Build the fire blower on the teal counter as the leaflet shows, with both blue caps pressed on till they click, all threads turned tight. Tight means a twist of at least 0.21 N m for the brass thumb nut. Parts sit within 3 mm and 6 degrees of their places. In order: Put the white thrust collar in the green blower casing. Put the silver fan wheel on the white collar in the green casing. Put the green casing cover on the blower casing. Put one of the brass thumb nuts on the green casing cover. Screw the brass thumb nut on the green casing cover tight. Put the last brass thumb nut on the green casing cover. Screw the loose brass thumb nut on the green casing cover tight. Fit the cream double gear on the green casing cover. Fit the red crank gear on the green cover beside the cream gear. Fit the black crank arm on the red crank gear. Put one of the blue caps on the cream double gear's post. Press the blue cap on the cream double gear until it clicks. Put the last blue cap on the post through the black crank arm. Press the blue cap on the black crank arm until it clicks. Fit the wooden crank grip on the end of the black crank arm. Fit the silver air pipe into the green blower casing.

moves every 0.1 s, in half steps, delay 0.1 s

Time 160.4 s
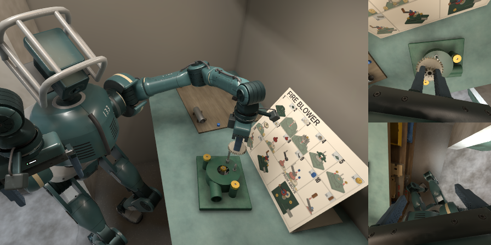C542 R426613318500600500418500442110e366590285 L546645374500600501465501406021e516611441

L503548483
L502548499
L501540502
L500524500
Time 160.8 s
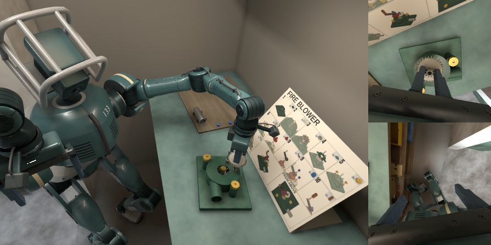C542 R426613318500600500418500442110e366590285 L546654370501600500460501408021e517615437

hold
hold
hold
L499504503499504503500
L499510503500506504500
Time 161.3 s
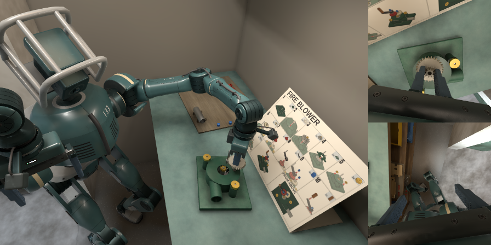C542 R426613318500600500418500442110e366590285 L546656370501600500460500408021e517617437

L498514501
L499514498500502500500
L500516500
L501516502e501502506
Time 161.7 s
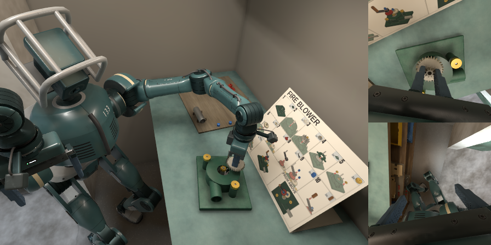C542 R426613318500600500418500442110e366590285 L546659370499600500457500410021e517618438

Le501500502
hold
hold
L500510500
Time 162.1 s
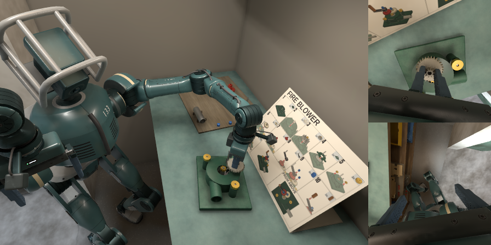C542 R426613318500600500418500442110e366590285 L546661370499600500457500410021e518619438

L500520500
L500522500
L500516500
L500512500
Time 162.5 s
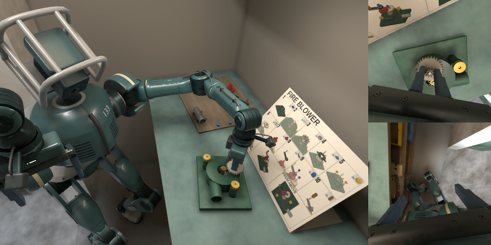C542 R426613318500600500418500442110e366590285 L546664370499600500457500410021e518620439

L500510500
L500508500
L500506500
hold
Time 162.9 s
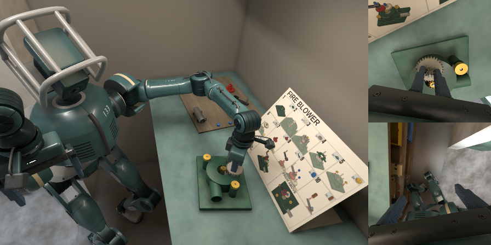C542 R426613318500600500418500442110e366590285 L546666370499600500457500410021e518621439

hold
L500504500500500500519
hold
hold
hold
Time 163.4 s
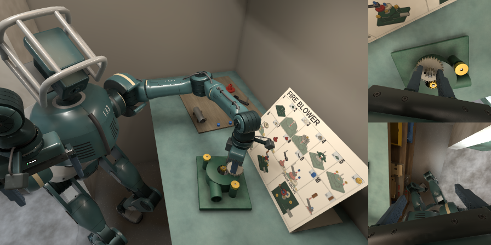C542 R426613318500600500418500442110e366590285 L546666370499600500457500410036e518621439

hold
hold
L500490500
L498470501
L500448500e495472494
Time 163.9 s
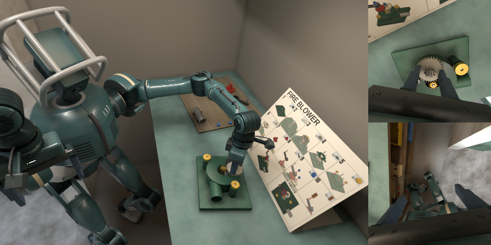C542 R426613318500600500418500442110e366590285 L546666370499600500457500410040e518621439

L500438500e493466490
L500432504e491464491
L503430510500498500500
L511442535500490500500
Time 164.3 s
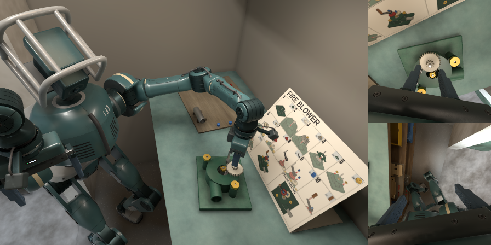C542 R426613318500600500418500442110e366590285 L546654371499600500457500410040e517615438

L523472571501478497500
L534498602500468496500
L537512611499466494500
L535518612499466494500e492516594
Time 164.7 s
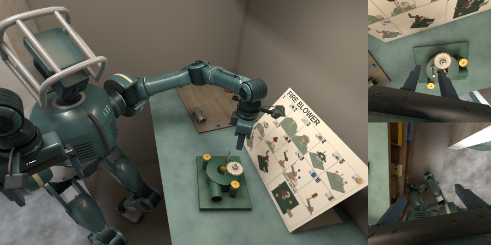C542 R426613318500600500418500442110e366590285 L550646384501600500470500404040e516613447

L536520614500464496500e484514591
L536518614500464496500
L537518611499466494500
L533518600500470496500
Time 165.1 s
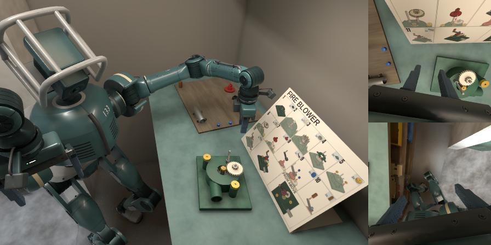C542 R426613318500600500418500442110e366590285 L558650408505600500496500400040e513617467

L529516588500474496500
L522512570500478496500
L515508551501484497500
L509504531502490499500
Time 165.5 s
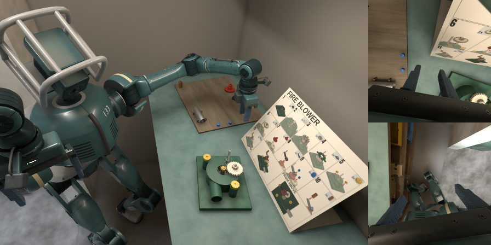C542 R426613318500600500418500442110e366590285 L564654427509600501516499401040e509621478

hold
hold
hold
B499501505
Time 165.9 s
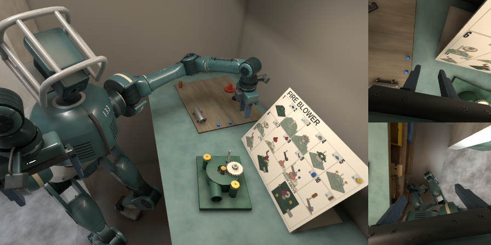C542 R426613318500600500418500442110e366590285 L565654431509600502520500402040e509622480

B495505519
L501500502 B490509536
B488512546
B489511543
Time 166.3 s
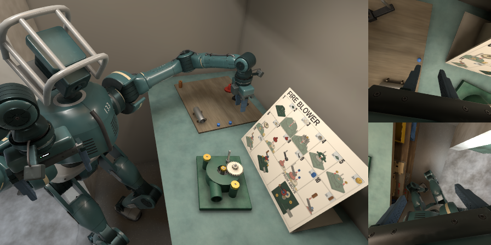C542 R431613324500600500423500437110e371590286 L562654446509600503527500404040e504622488

B493507528
hold
hold
hold
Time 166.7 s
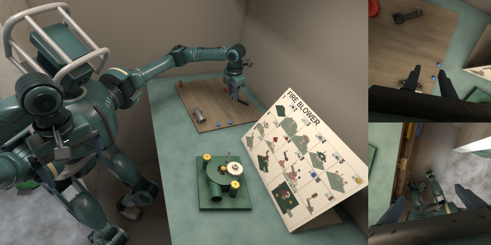C542 R435613330500600500427500431110e381590289 L558654461509600503534500406040e495622502

hold
hold
hold
L505504522500494500500
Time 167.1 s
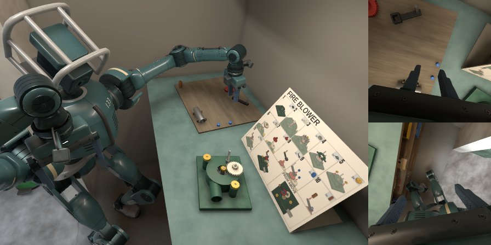C542 R435613329500600500427500432110e380590289 L558654461509600503534500406040e495622501

L509508547501486497500
L512512572503478496500
L514514589503474496500
L518516605503470496500
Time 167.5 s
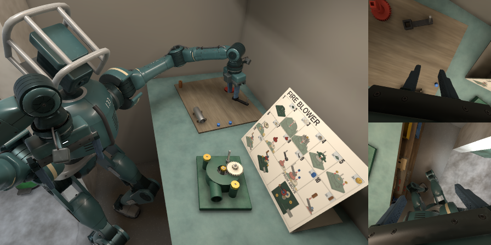C542 R435613330500600500427500432110e380590289 L560656472510599505544500410040e493623504

L519518616503466496500
L519520621504464495500
L519520621504464495500
L520518618504466495500
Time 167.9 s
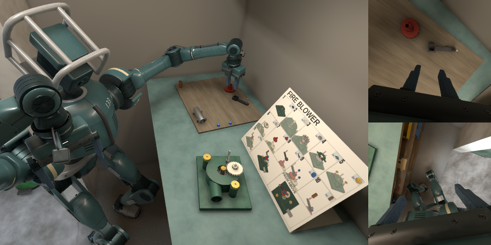C542 R435613330500600500427500432110e380590289 L563660497511599510565501424040e489626510

L519518616504468495500e497498504
L517520604504470495500e497496499
L514522585503474496500
L510528551501484497500
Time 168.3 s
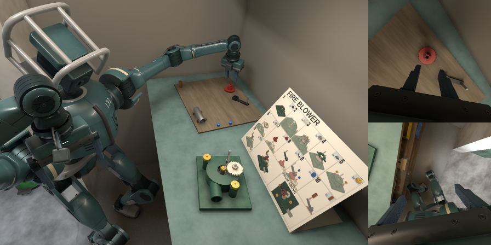C542 R435613330500600500427500432110e380590289 L567664520510598515581500441040e488627511

L505532522
L501522506
L500508500502500499500
hold
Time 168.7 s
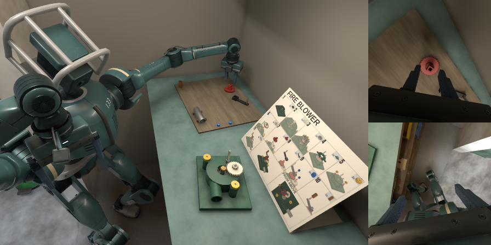C542 R435613330500600500427500432110e380590289 L567669525510598516584500445040e488628511

L500500500
L500504500
L502518499
L506534499
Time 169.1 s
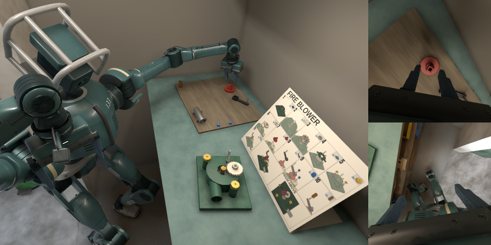C542 R435613330500600500427500432110e380590289 L567670525511598516584500445040e488628511

L504542500
L502542499
L500538500
L502532499
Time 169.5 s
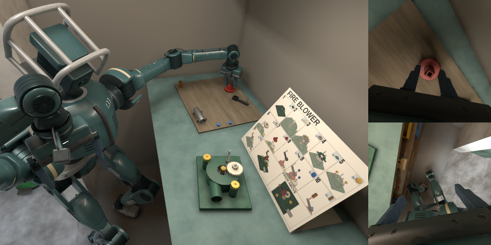C542 R435613330500600500427500432110e381590289 L568678525511598516584500445040e488630511

L500520500
hold
hold
hold
hold
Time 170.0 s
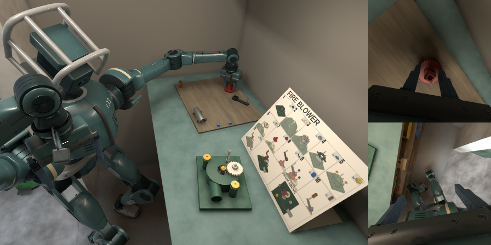C542 R435613329500600500427500432110e380590289 L568682525511598516584500445040e487632511

L500500500500500500460
hold
hold
hold
hold
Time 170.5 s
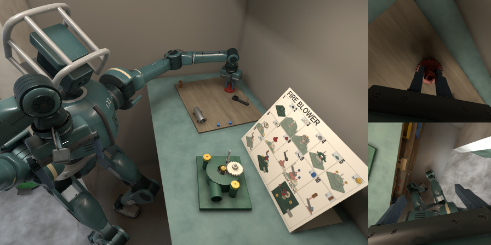C542 R435613330500600500427500432110e380590289 L568682525511598516584500445024e487632511

hold
L500496500
L500482500
L499464498
L499444494
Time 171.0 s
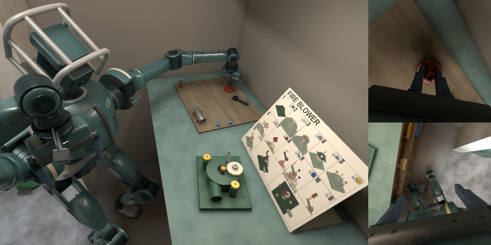C542 R435613330500600500427500432110e380590289 L568680525511598516584500445023e487631511

L498432483500502500500
L491438446500508500500
L483452410502512499500
L477466386503514501500e491490505
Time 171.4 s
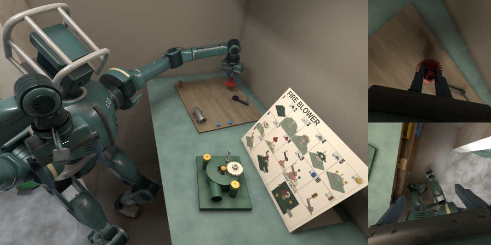C542 R435613330500600500427500432110e381590289 L567668520511598516582500443023e487629511

L476474378501516502500
L475478371498518501500
L475480371498518501500
L476480371498516501500
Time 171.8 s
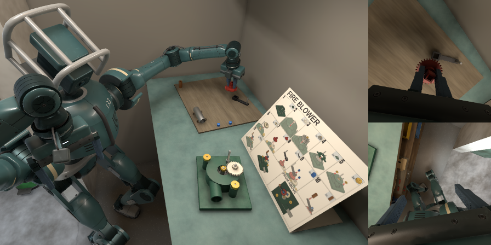C542 R435613329500600500427500432110e381591289 L563662495514598516575500434023e487627511

L476478371499516503500
L475478371499516503500e533474459
L475480371500516500500
L476478373500516500500
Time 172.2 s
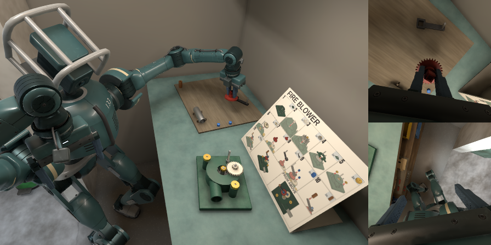C542 R435613330500600500427500432110e380590289 L558657467514598514567500426023e493624504

L477478372498518501500
L477478372498518501500
L476478373500516500500e533474425
L476478373500516500500e530470417
